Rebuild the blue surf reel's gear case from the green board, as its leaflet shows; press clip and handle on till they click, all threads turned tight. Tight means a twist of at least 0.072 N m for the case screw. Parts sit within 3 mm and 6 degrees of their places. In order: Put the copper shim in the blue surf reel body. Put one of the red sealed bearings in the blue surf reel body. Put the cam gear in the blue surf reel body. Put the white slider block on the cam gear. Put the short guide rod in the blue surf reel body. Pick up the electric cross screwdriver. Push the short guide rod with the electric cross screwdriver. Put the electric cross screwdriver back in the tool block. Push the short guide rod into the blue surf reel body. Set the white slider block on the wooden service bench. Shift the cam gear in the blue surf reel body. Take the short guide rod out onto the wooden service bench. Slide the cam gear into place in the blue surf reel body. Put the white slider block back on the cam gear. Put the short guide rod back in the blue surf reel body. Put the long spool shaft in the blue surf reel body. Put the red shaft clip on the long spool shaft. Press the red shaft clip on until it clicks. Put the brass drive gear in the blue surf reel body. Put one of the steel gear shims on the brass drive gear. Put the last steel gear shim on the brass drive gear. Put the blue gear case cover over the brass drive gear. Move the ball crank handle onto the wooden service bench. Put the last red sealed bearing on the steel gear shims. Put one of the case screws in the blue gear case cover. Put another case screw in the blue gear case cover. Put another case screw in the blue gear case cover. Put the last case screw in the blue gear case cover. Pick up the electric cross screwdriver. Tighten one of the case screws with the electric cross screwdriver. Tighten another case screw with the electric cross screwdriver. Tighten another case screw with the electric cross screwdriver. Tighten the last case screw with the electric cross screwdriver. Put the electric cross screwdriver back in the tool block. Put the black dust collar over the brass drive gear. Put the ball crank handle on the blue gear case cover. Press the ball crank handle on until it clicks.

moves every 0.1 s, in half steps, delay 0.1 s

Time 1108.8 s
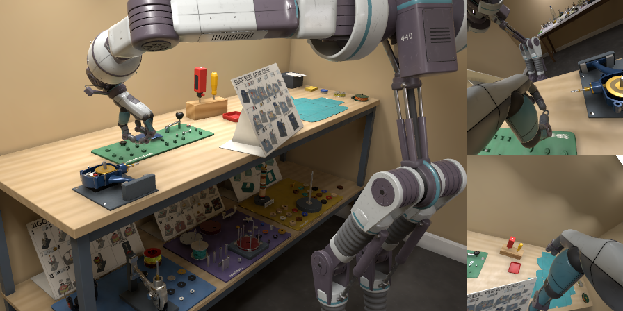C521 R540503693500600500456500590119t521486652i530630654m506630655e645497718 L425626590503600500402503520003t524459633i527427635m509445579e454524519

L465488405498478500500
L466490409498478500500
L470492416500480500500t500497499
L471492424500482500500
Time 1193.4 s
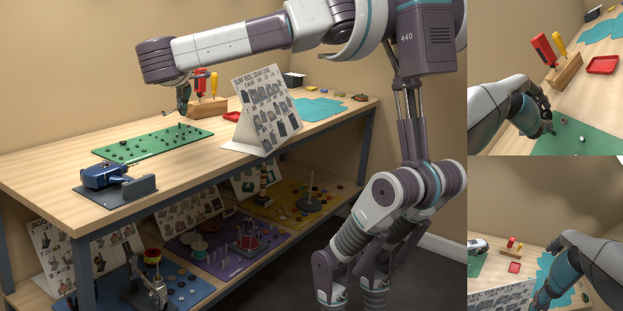C521 R540503693500600500456500590119t521486652i530630654m506630655e644497718 L452624689497599511521511403023t522465653i534420654m509423654e453550545

hold
hold
hold
L501488496498498498500
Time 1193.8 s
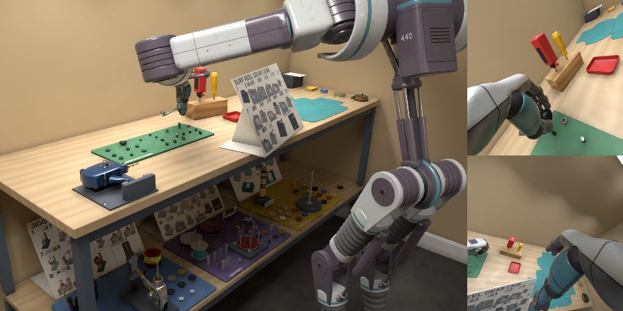C521 R540503693500600500456500590119t521486652i530630654m506630655e644497718 L452624689497599511521511403023t522465653i534420654m509423654e453549545

L502478491496498499500
L504472481494496501500
L508472468494496499500
L511474453492496500500
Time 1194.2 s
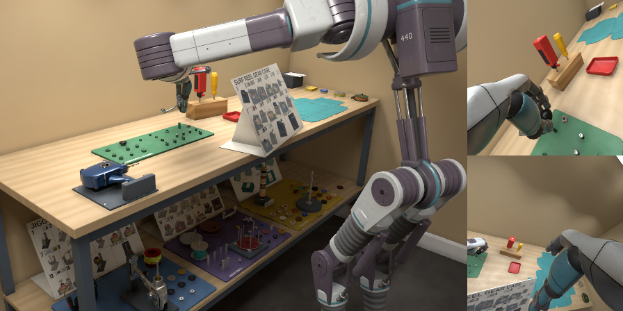C521 R540503693500600500456500590119t521486652i530630654m506630655e644497718 L452619686497600507524508403023t522465653i534420654m509423654e452547544

L513478440492494500500
L515484430489494498500
L516488424489494498500
L517494419489494498500
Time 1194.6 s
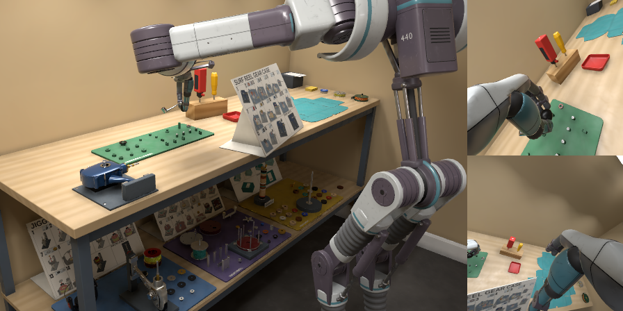C521 R540503693500600500456500590119t521486652i530630654m506630655e644497718 L455615672498600501528501404023t522465653i534420654m509423654e452541535

L518498415487494498500
L520502413487494498500
L520506411487494496500
L519512407487492496500
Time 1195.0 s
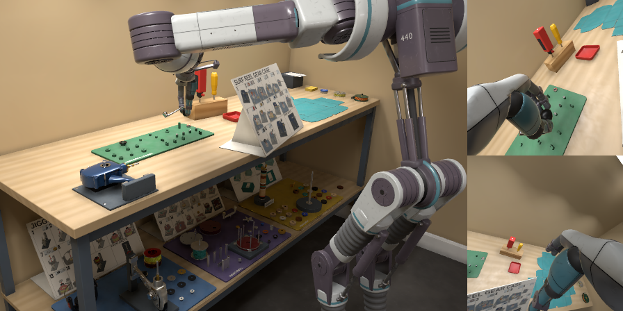C521 R540503693500600500456500590119t521486652i530630654m506630655e644497718 L459615653499600493532494406023t522465653i534420654m509423654e454533522

L519514407489492496500
L520520411489494496500
L519522417489494496500
L516526422487494496500
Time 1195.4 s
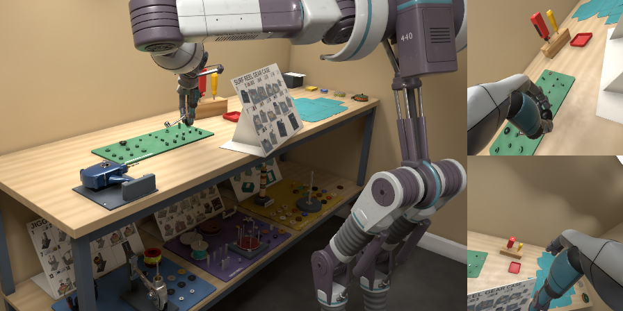C521 R540503693500600500456500590119t521486652i530630654m506630655e644497718 L464618633502599485537486408023t522465653i534420654m509423654e457523510

L515532428489494498500
L513536439489494498500
L512540447491496498500
L508546458491496498500
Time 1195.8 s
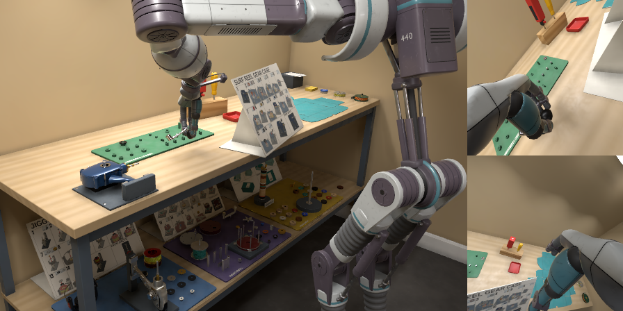C521 R540503693500600500456500590119t521486652i530630654m506630655e644497718 L467625618504598478541479411023t522465653i534420654m509423654e460516504

L506548468491496498500
L503538483
L501526494498498498500
L500516500
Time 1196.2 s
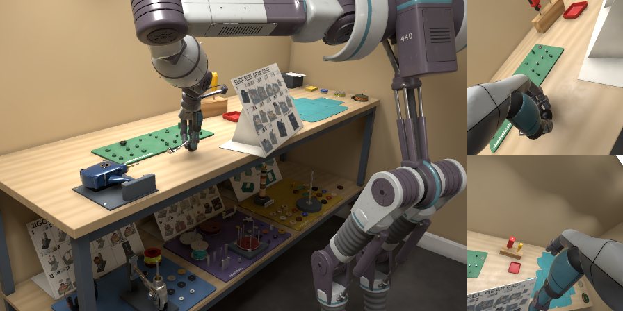C521 R540503693500600500456500590119t521486652i530630654m506630655e644497718 L468634612506596474542474413023t522465653i534420654m509423654e460517504

L500512502
L500510502
L500510500
hold
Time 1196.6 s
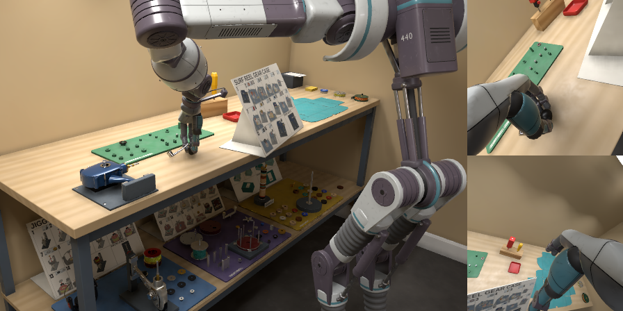C521 R540503693500600500456500590119t521486652i530630654m506630655e644497718 L468637612506596474543474413023t522465653i534420654m509423654e459519505

L500502500
L500500500
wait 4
L500502500
L500504500
hold
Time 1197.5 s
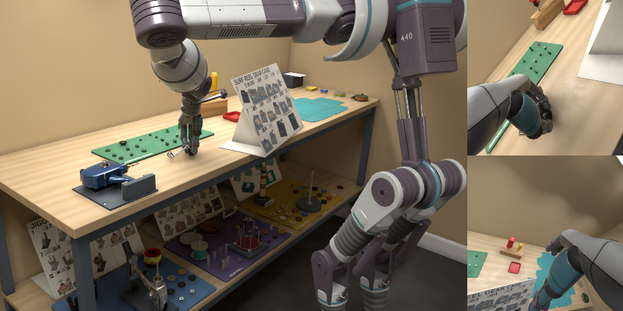C521 R540503693500600500456500590119t521486652i530630654m506630655e644497718 L468638612506596474543474413023t522465653i534420654m509423654e459519505

hold
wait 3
L500502500
L500504500
hold
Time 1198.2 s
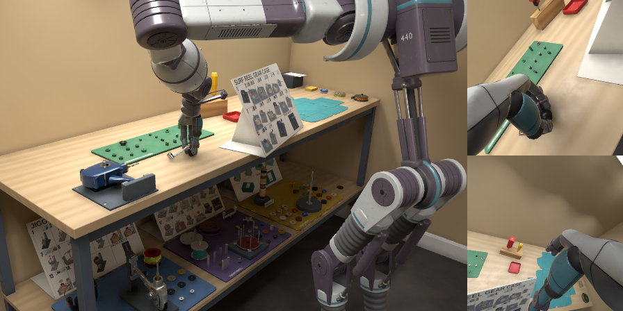C521 R540503693500600500456500590119t521486652i530630654m506630655e644497718 L468638612506596474543474413023t522465653i534420654m509423654e459519505

hold
hold
hold
hold
L500502500
hold
L500502500
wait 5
L500500500t501488497i499505499m499506497
Lt500496499i500502499m500502499
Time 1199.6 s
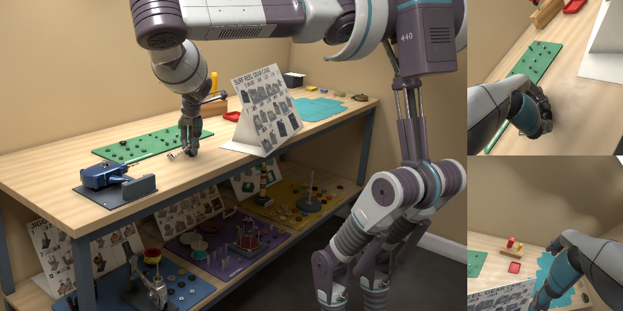C521 R540503693500600500456500590119t521486652i530630654m506630655e644497718 L468639612506596474543474413023t522465653i534420654m509423654e459520506

Lt500501500i500499500m500499500
L500498500
Lt500501500i500499500m500499500
L500500500i500499500m500499500
